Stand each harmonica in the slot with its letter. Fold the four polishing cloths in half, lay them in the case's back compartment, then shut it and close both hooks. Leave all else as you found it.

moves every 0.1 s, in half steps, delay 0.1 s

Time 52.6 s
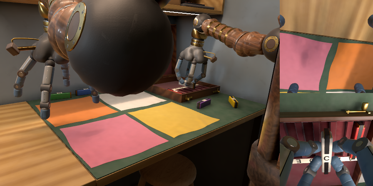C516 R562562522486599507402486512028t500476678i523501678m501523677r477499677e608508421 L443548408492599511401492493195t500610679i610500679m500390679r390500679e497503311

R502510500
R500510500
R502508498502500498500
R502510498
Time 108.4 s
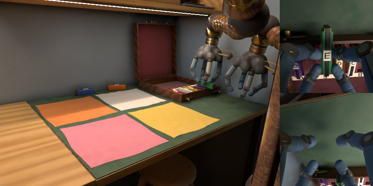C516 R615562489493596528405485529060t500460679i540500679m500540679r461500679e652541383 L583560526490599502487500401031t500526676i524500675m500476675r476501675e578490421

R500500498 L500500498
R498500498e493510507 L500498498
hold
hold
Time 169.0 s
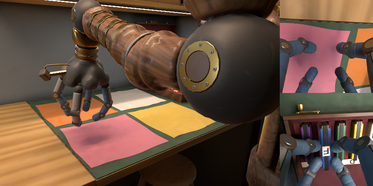C516 R582563541497600495401498516032t500473676i524500675m500524675r475500676e607506444 L460562409486597519401485502060t500540679i540500679m500460679r460500679e525509307

R498506502
R498508500502500502500
R500508498504498503500
R502508498504498503500
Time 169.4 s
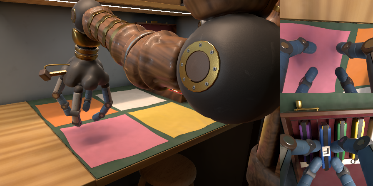C516 R581564542496600495401497515032t500473676i524500675m500524675r475500676e607506444 L460562409486597519401485502060t500540679i540500679m500460679r460500679e525509307

R502508498504500503500
R501506496
R501502496502500502500
hold
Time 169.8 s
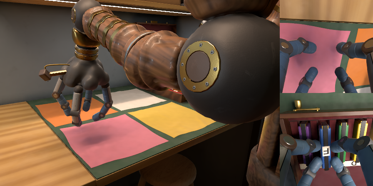C516 R582566542495600497401495515032t500473676i524500675m500524675r475500676e608507442 L460562409486597519401485502060t500540679i540500679m500460679r460500679e525509307

hold
hold
R502500498
R502504498
R502506498
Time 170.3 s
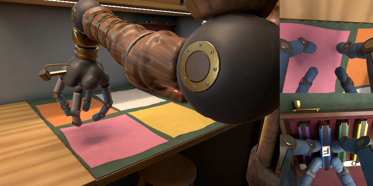C516 R582567542494600498401495515032t500473676i524500675m500524675r475500676e608507442 L460562409486597519401485502060t500540679i540500679m500460679r460500679e525509307

R500504498
R500504498
hold
R500502498
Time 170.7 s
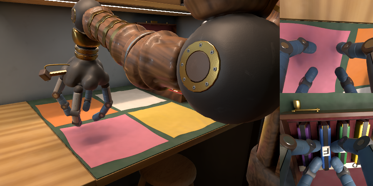C516 R582568542494600497401495515032t500473676i524500675m500524675r475500676e608507442 L460562409486597519401485502060t500540679i540500679m500460679r460500679e525509307

R500502498t500504498
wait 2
Rt500502499i498498499m496496498r505504497
Rt500501500i500499500m499499500r501501500
Rt500499500i501500500m500501500r499500500
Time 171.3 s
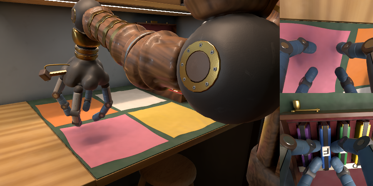C516 R582569542494600497401495515032t500473676i524500675m500524675r475500676e608507442 L460562409486597519401485502060t500540679i540500679m500460679r460500679e525509307

Rt500498500i502500500m500502500r498500500
Rt500498500i503499500m500503500r498501500
Rt500497500i504499500m499503500r497501500
Ri504499501m499504501
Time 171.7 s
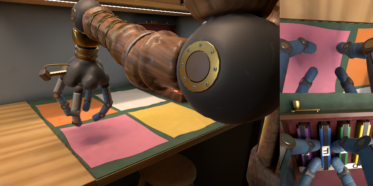C516 R582569542494600497401495515036t500471677i525501675m501526675r473499676e608507442 L460562409486597519401485502060t500540679i540500679m500460679r460500679e525509308

Ri504500501
hold
R500498498m501503501
Ri503501502
